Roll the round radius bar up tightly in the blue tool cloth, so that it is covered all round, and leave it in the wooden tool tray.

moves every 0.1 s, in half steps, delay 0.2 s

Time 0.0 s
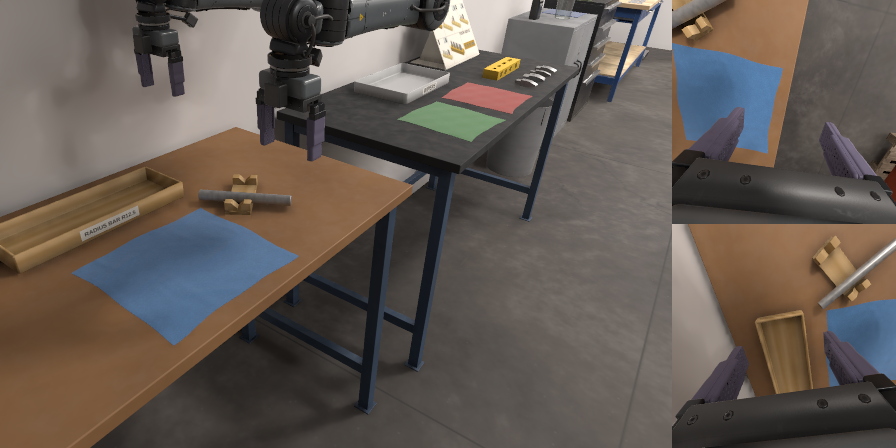C532 R404590534500600500582500443094e457546607 L482589454500600500582500443094e542537522

hold
B500500503
B500500511
B500500521
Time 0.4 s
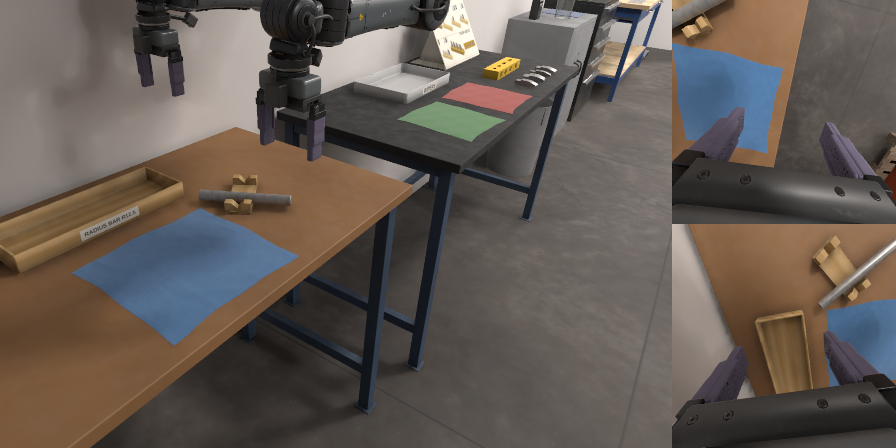C532 R404590534500600500582500443094e457546607 L482589454500600500582500443094e542537522

B500500531
B500500541
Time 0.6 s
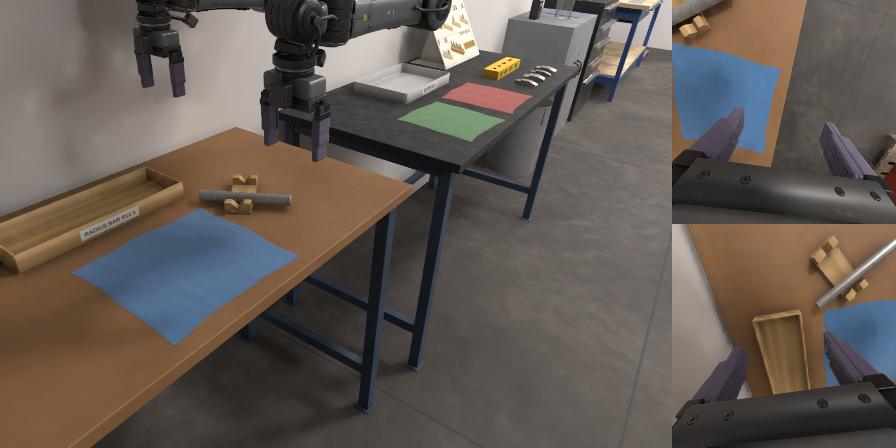C532 R406590532500600500583500444094e457546606 L485589453500600500583500444094e543537522

B499500550
B499501557
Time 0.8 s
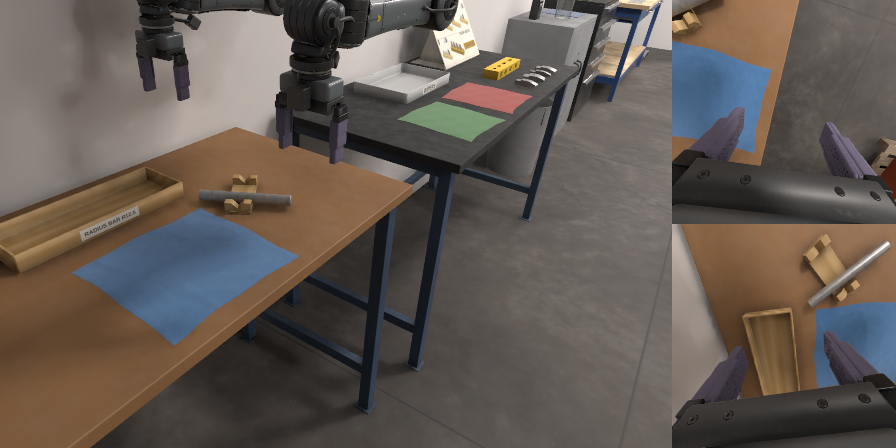C532 R410590525500600500586500449094e457546603 L493589451500600500586500449094e547537523

B500501564
B500500570
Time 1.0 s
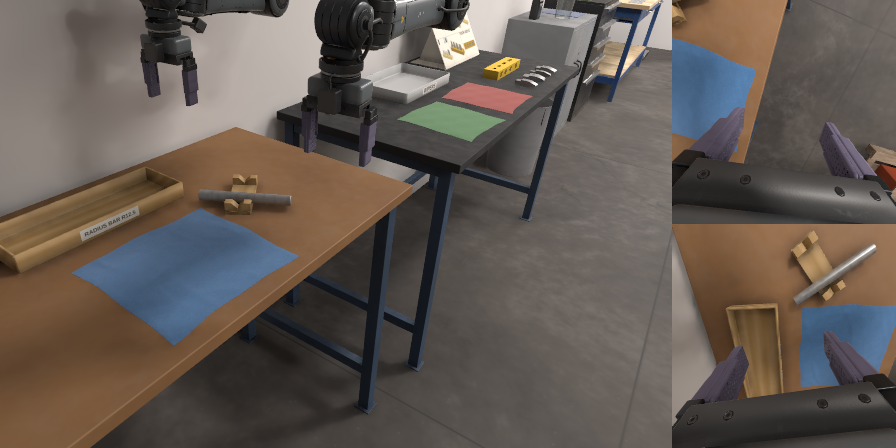C532 R416590516500600500590500456094e457546597 L506589449500600500590500456094e553537525

B500500574
B499500576
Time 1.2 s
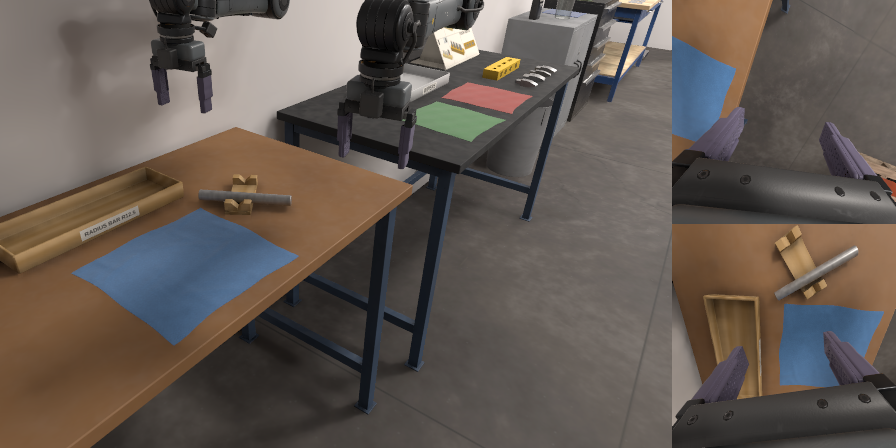C532 R426590504500600500594500466094e458546590 L522589447500600500594500466094e561537527

B499500577
B499501577
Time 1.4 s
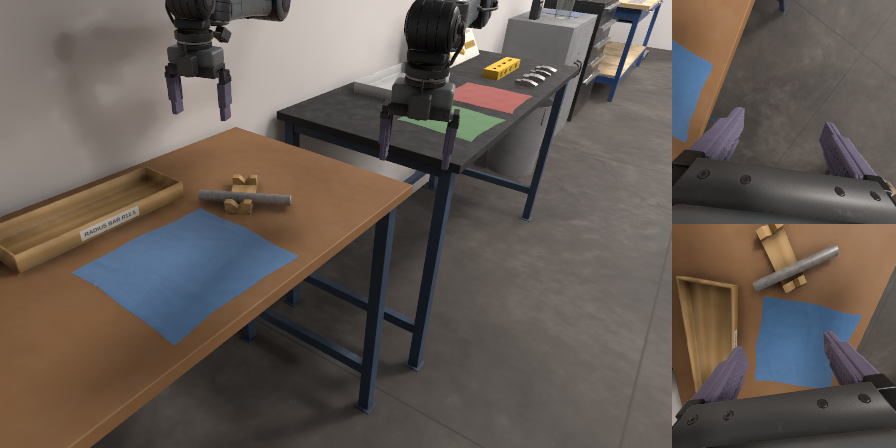C532 R438590493500600500597500477094e460546582 L540589448500600500597500477094e569537532

B500501575
B500500572
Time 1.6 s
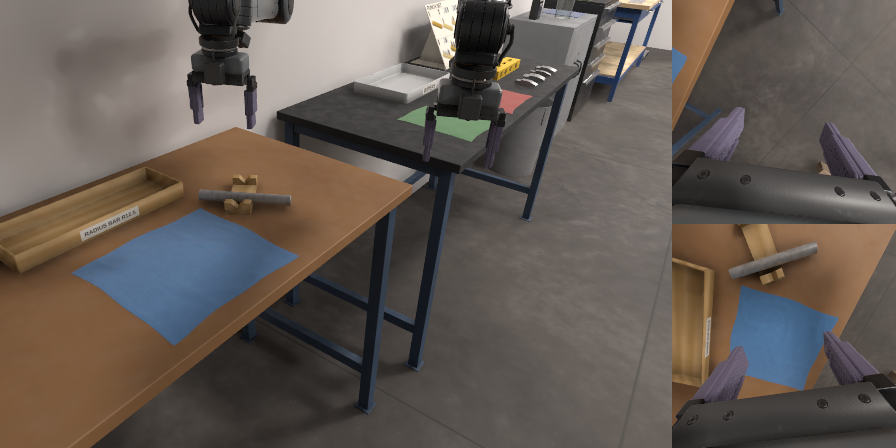C532 R452590483500600500599500489094e462546574 L559589450500600500599500489094e577537537

B500500568
B499500562
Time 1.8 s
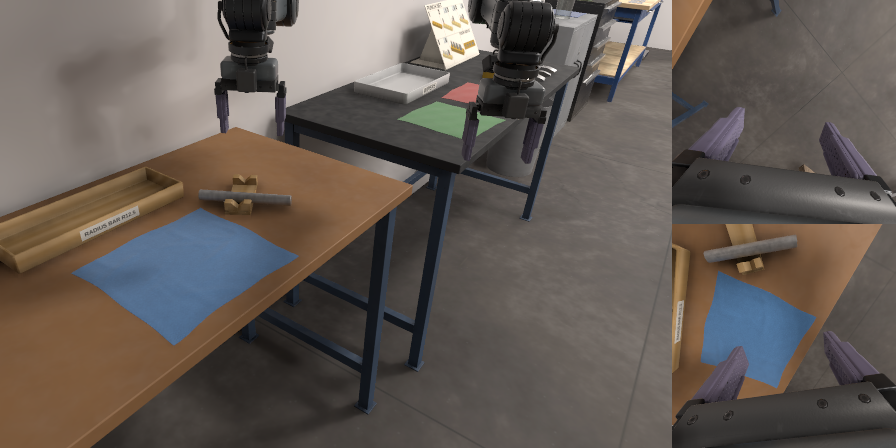C532 R467590475500600500600500501094e466546566 L576589455500600500600500501094e584537543

B499500555
B500500547
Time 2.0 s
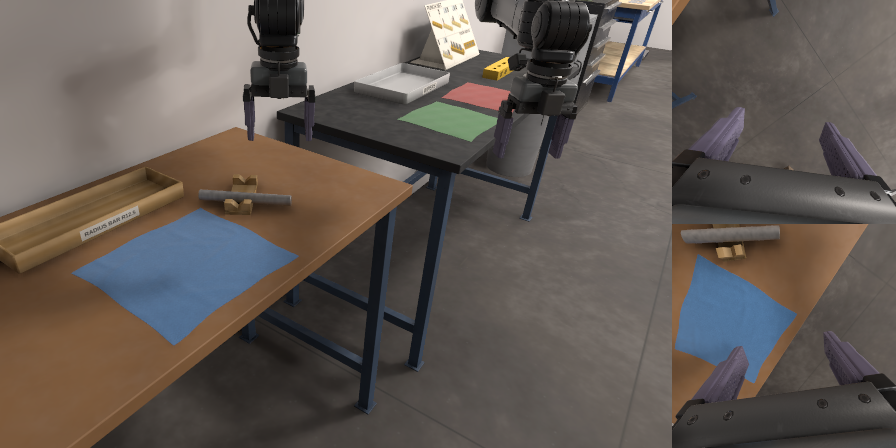C532 R480590469500600500599500511094e470546560 L591589460500600500599500511094e590537550

B500500539
B500501529
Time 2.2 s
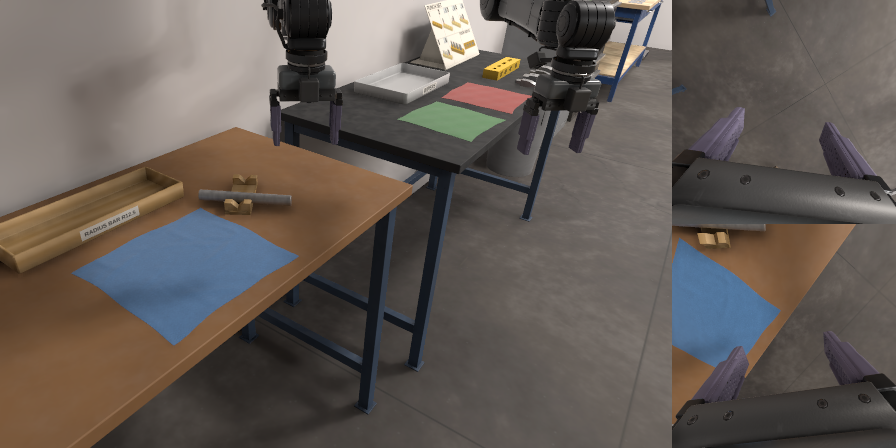C532 R491590466500600500598500519094e474546555 L602589466500600500598500519094e594537555

B500501518
B500500508
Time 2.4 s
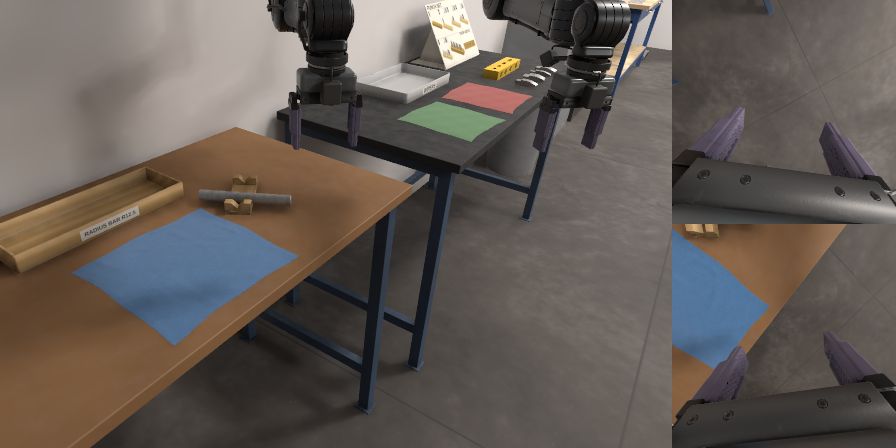C532 R498590464500600500597500525094e477546552 L610589470500600500597500525094e597537560

hold
hold
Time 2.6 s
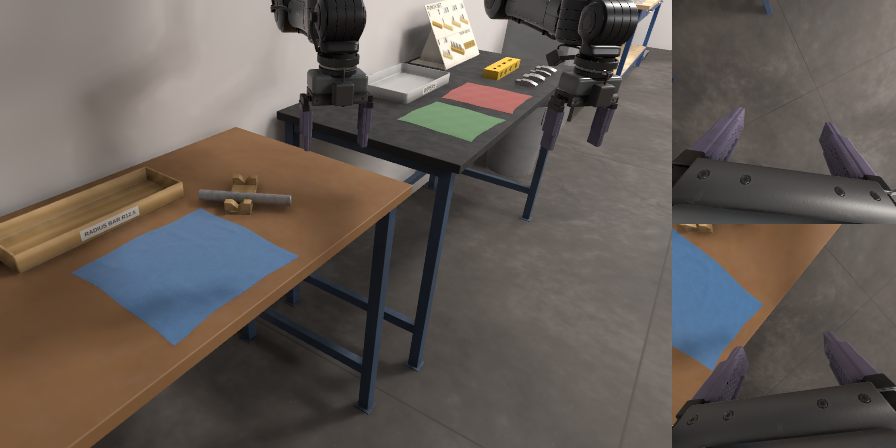C532 R502590463500600500596500527094e479546550 L613589473500600500596500527094e599537562

hold
hold
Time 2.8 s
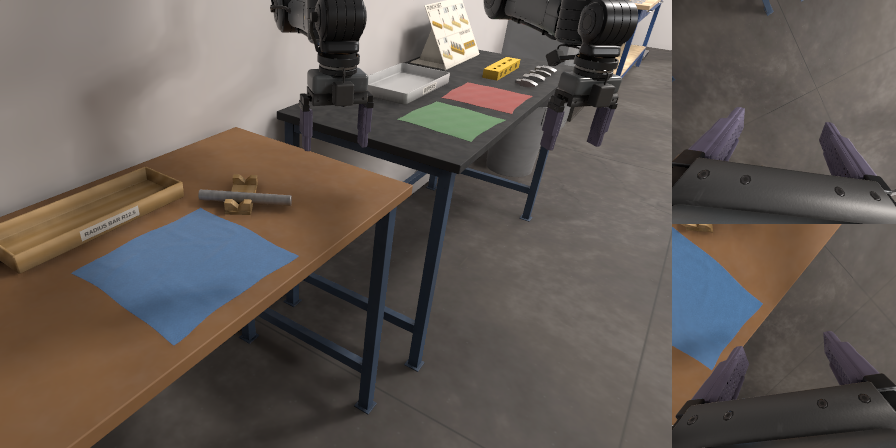C532 R502590463500600500596500527094e479546550 L613589472500600500596500527094e599537562

R500502500 L500502500
R500510500e500510500 L500510500e500510500
R500522500e500524500 L500522500e500524500
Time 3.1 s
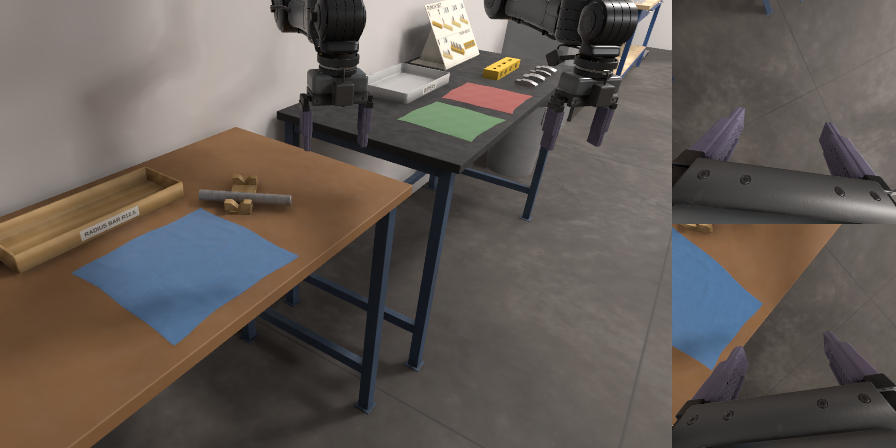C532 R502590463500600500596500527094e479546550 L613589472500600500596500527094e599537562

R500536500e500536500 L500536500e500536500
R500544500e500540500 L500544500e500540500
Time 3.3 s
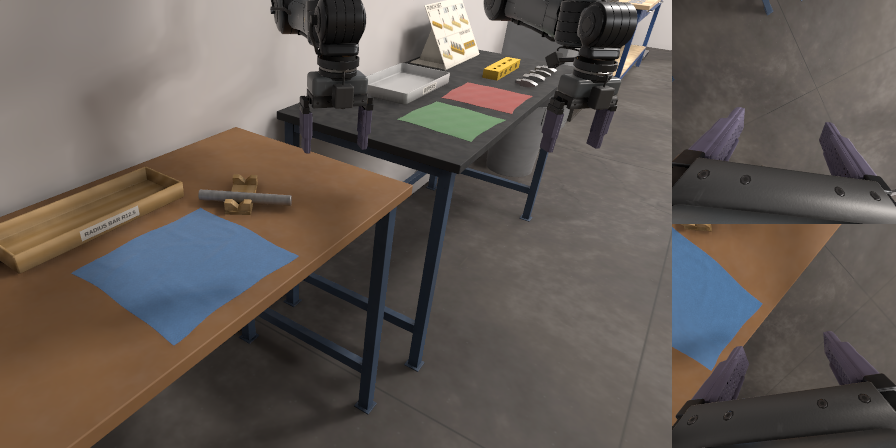C532 R502592463500600500596500527094e479547550 L613591472500600500596500527094e599537562

R500550500e501542502 L500550500e500542500
R500548500e501542502 L500548500e500542500
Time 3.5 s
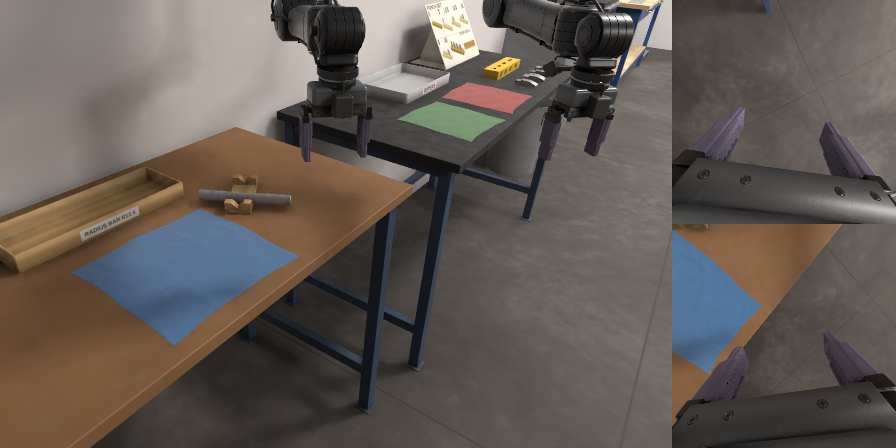C532 R502597463500600500596500527094e479551550 L613596472500600500596500527094e599541562

R500542500e500542500 L500542500e500542500
R500538500e500540500 L500538500e500542500
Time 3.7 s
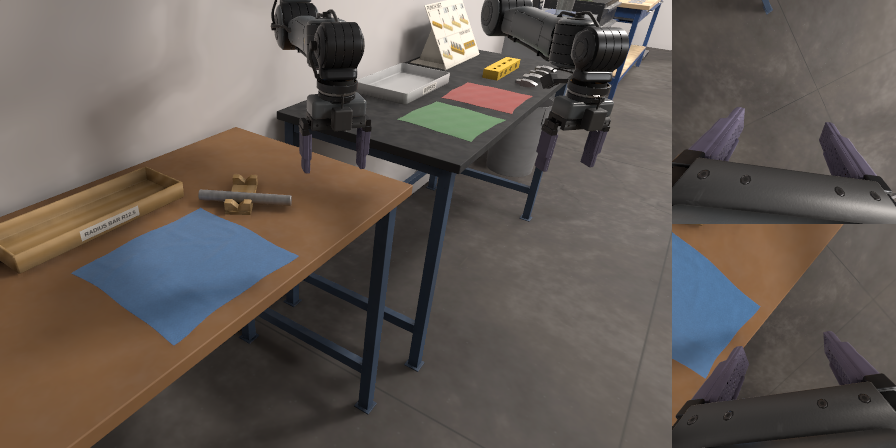C532 R502603463500600500596500527094e479556550 L613602472500600500596500527094e599546562

R500538500e500540500 L500540500e500540500
R500540500e500540500 L500540500e500540500
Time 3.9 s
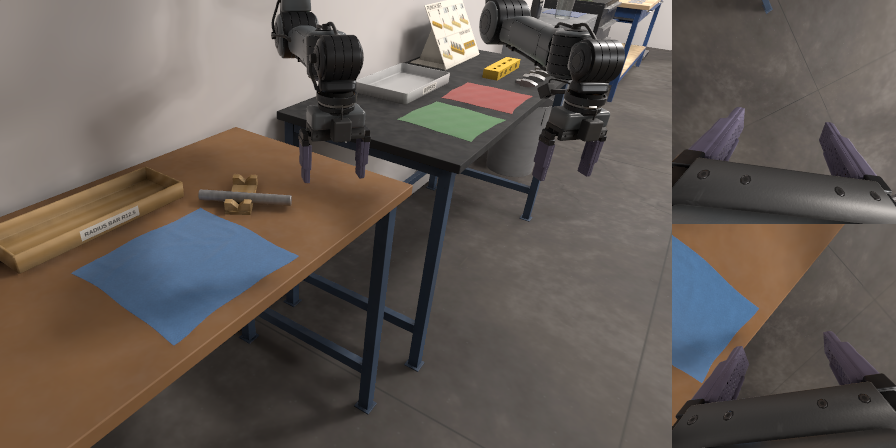C532 R502607463500600500596500527094e479561550 L613606472500600500596500527094e599551562

R500542500e500540500 L500540500e500540500
R500540500e500540500 L500538500e500540500
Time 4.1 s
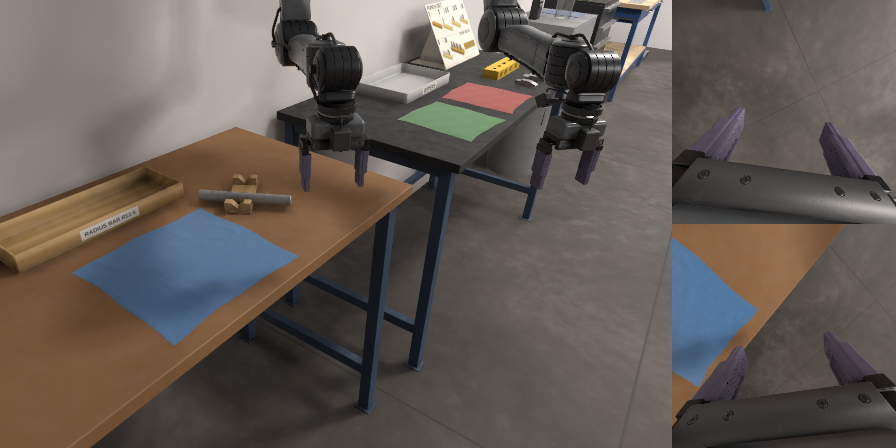C532 R502612463500600500596500527094e479565550 L613611473500600500596500527094e599555562

R500540500e500540500 L500540500e500540500
R500538500e500540500 L500540500e500540500
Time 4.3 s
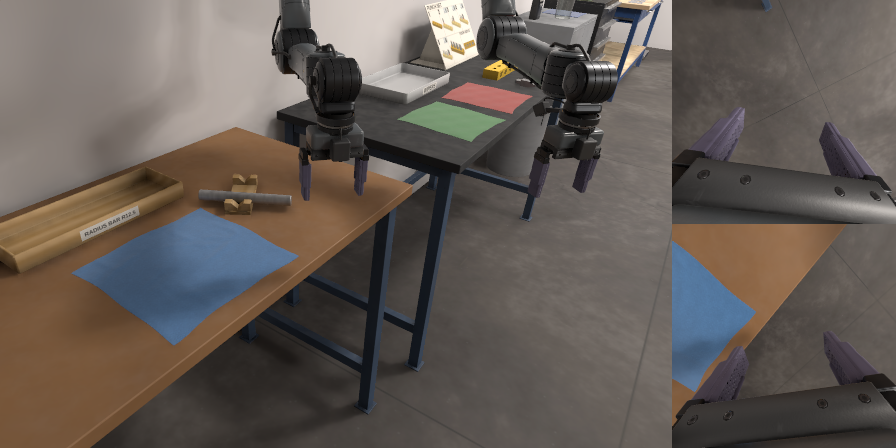C532 R502616463500600500596500527094e479570550 L613615472500600500596500527094e599560562

R500538500e499540498 L500538500e500540500
R500532500e499540498 L500532500e500540500
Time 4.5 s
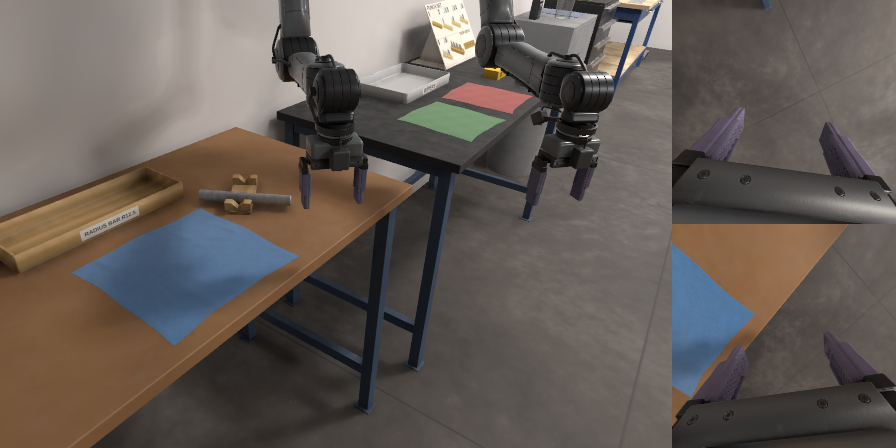C532 R502621463500600500596500527094e479574550 L613620472500600500596500527094e599564562

R500520500e499534498 L500520500e500534500
L500508500
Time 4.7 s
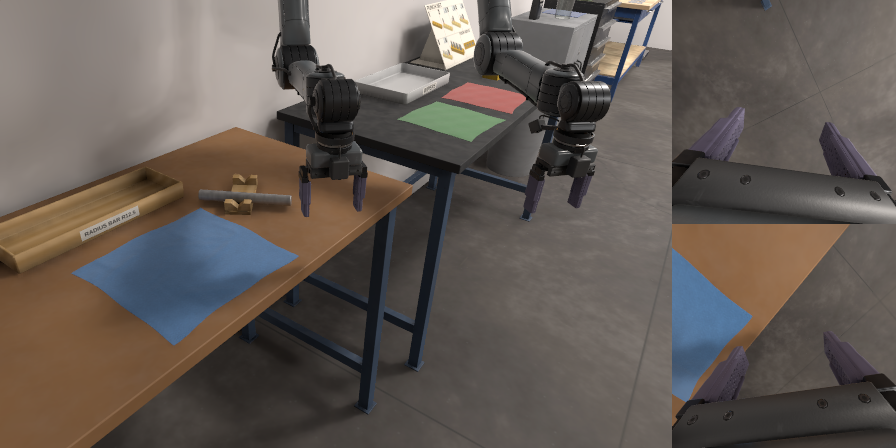C532 R502625463500600500596500527094e479579550 L613624472500600500596500527094e599569562

hold
hold
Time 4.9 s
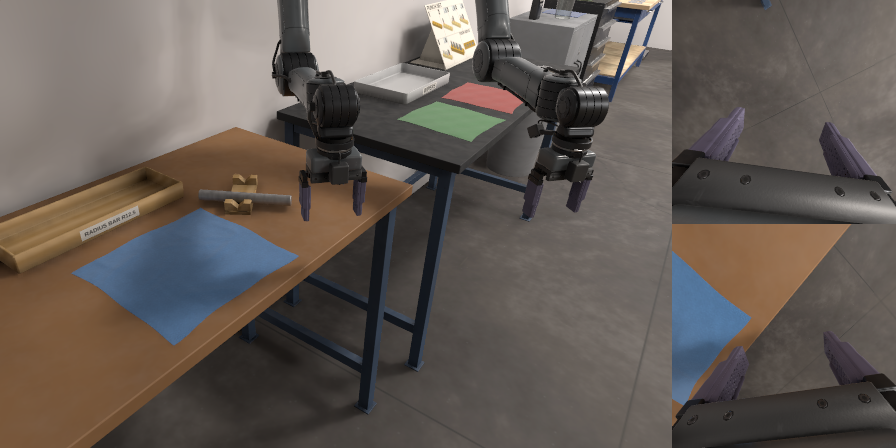C532 R502627463500600500596500527094e479583550 L613626473500600500596500527094e599573562

hold
hold
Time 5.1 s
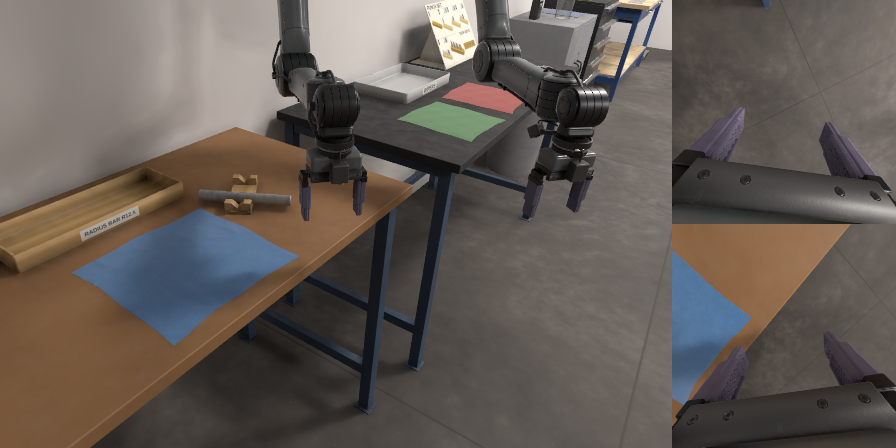C532 R502626463500600500596500527094e479583550 L613625472500600500596500527094e599573562

R484504519500518500460
R467506540500540500460
R452506561500558500460
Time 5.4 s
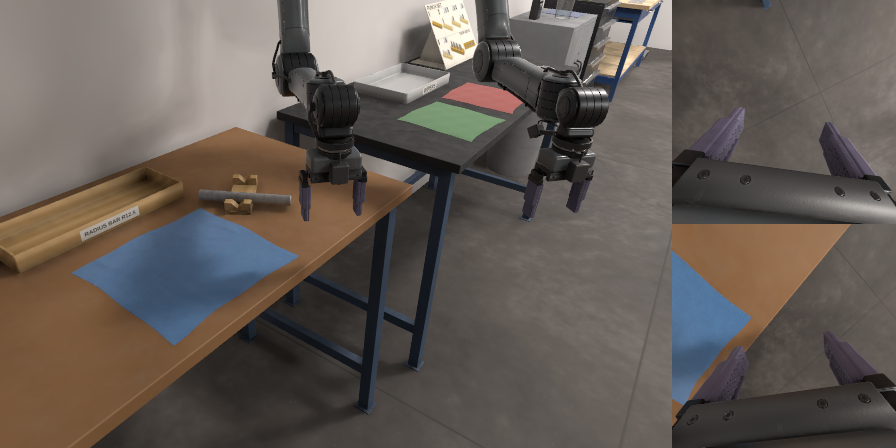C532 R502626463500600500596500527094e479583550 L613626472500600500596500527094e599573562

R441504572500572500460
R434502580500580500470
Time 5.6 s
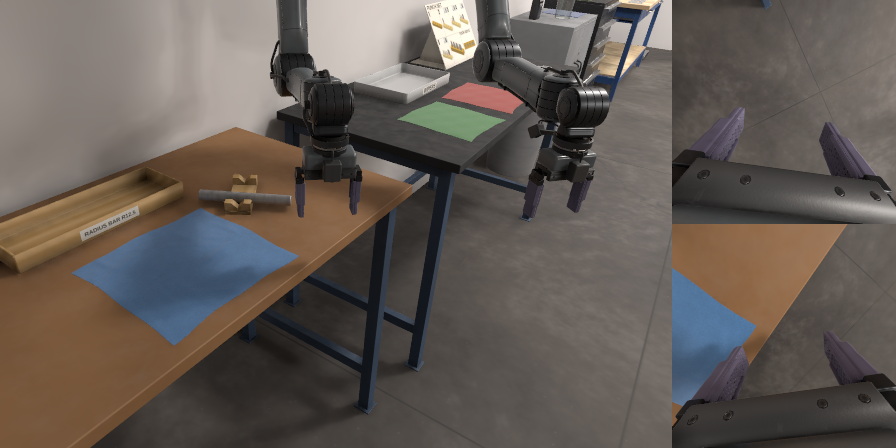C532 R498627467500600500599500512090e477584555 L613626472500600500596500527094e599573562

R432502585500584500500
R430502587502586499500
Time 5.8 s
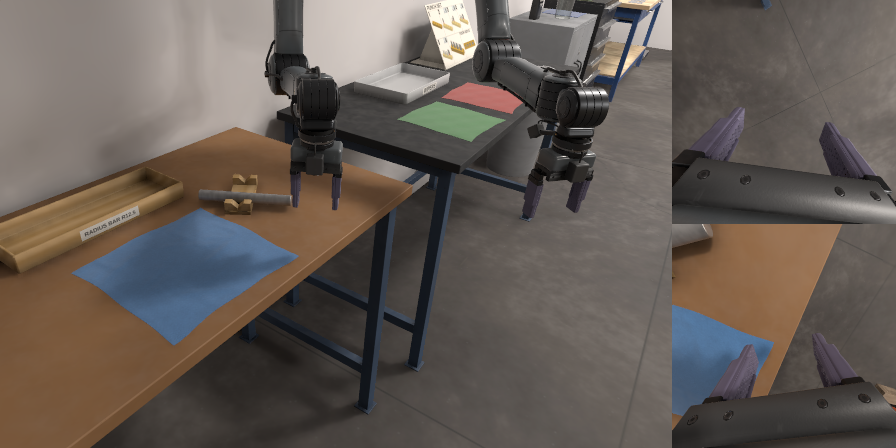C532 R492627475500600500599500485061e472586563 L613626472500600500596500527094e599573562

R430504587502586499500
R430510585501584502500
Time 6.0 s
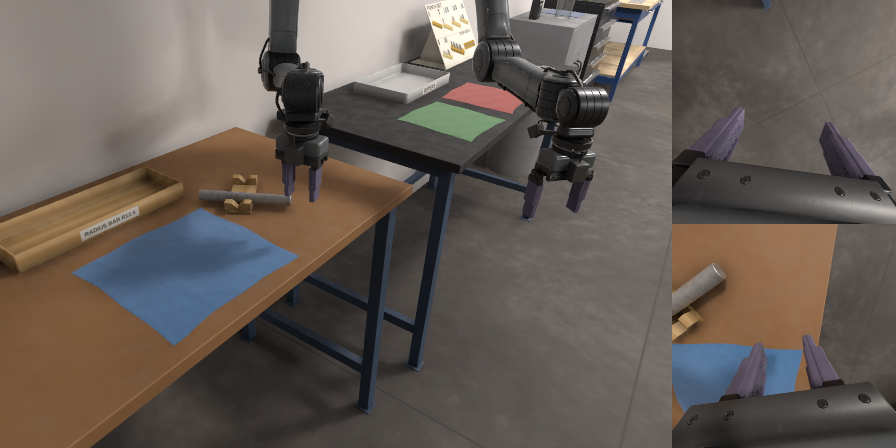C532 R484627485500600499589499454046e467586572 L613626472500600500596500527094e599573562

R433516582501584502500
R439528574500580500500
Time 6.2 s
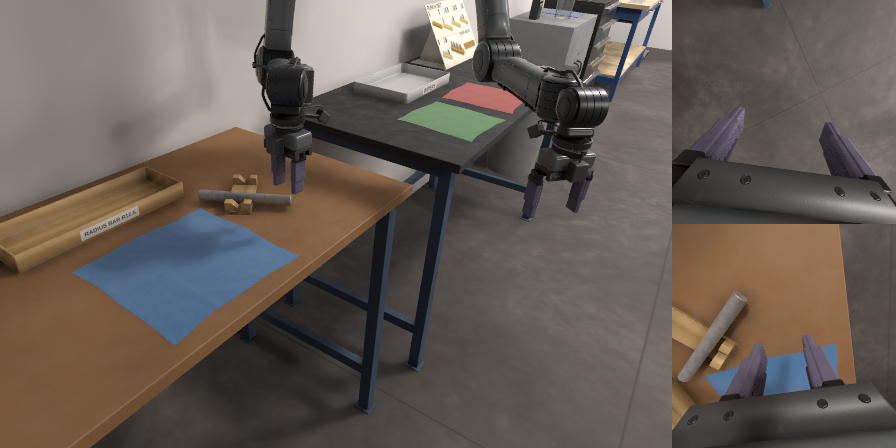C532 R476628495501600500568499427046e462586582 L613626472500600500596500527094e599573562

R449538564500572500500
R468544542502558499500
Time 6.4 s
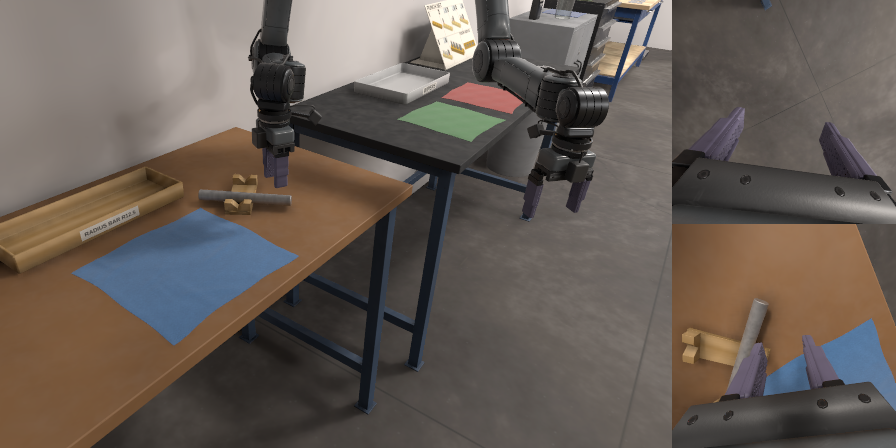C532 R469629504500600500541500409046e459584591 L613626473500600500596500527094e599573562

R483544521502542501500
R493526506501522502500
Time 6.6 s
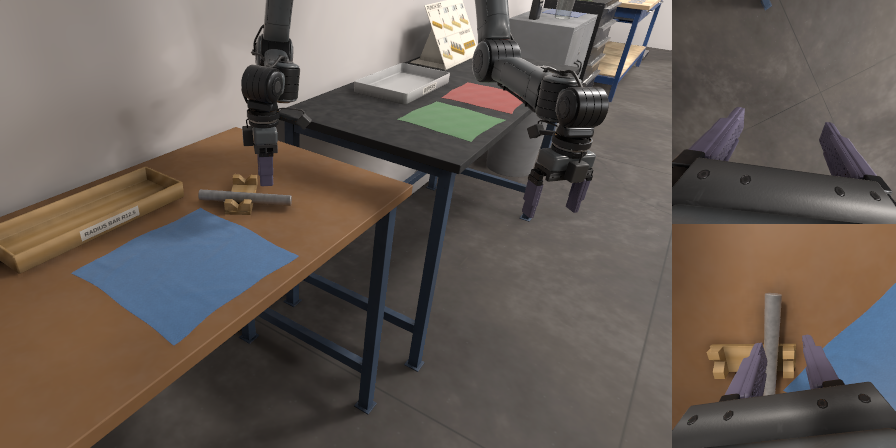C532 R463633511500600499514499401046e462583599 L613626473500600500596500527094e599573562

R499508502
hold
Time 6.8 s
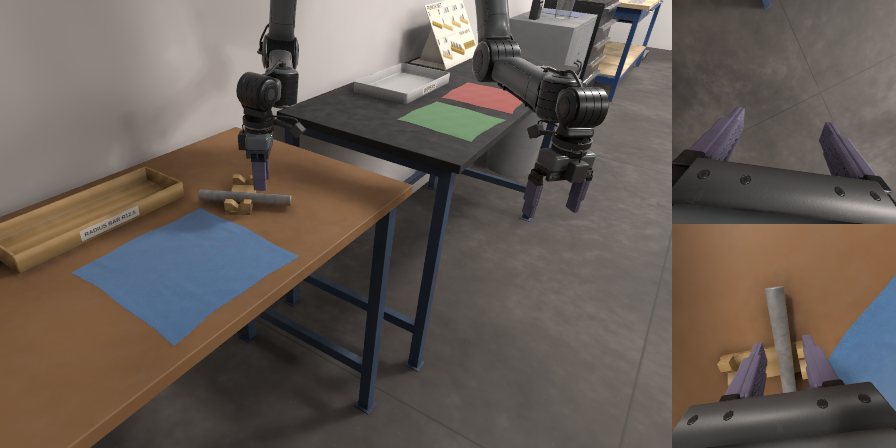C532 R461638514500600500496500400046e465582601 L613626473500600500596500527094e599573562

hold
R498518501
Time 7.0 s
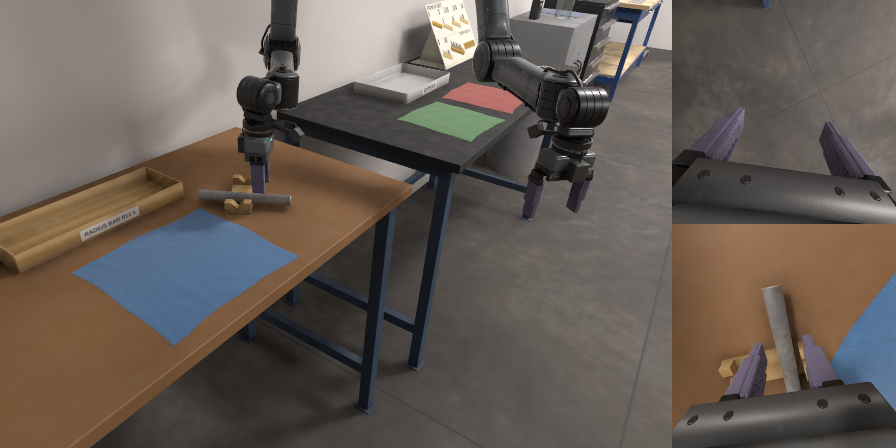C532 R461639514500600500493500400046e466582601 L613626472500600500596500527094e599573562

R497536503
R499540502
